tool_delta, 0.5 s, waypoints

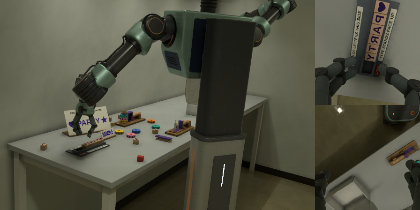R 436 188 1970, 0 100 0, -90 0 -44, 126, tips 0 -75 146, 12 74 147, -12 74 147. L -295 498 1496, -1 100 0, 92 1 -40, 37, tips 0 28 145, 12 -27 147, -12 -27 146. Base. Camera 1346, 2 22 97, 100 -8 0

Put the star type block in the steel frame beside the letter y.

R501500499i500500500m500500500 L500499500499500502501t500500500i500499500m500500500 B502499495
